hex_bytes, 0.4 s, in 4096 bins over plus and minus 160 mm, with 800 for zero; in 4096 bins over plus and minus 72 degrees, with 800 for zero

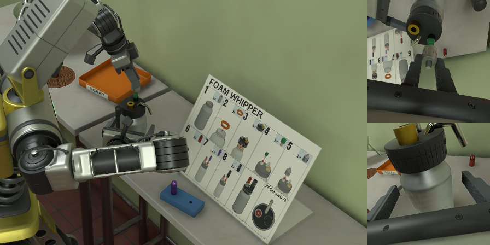R -95 1151 1436, 21 19 96, 98 0 -21, 110. L -89 1008 1466, 41 91 5, -12 0 99, 24. Base. Camera 1262, 3 62 78, 100 -5 0

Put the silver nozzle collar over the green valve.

7FF7FE8A5800800800000800800800800800800DA4800800800
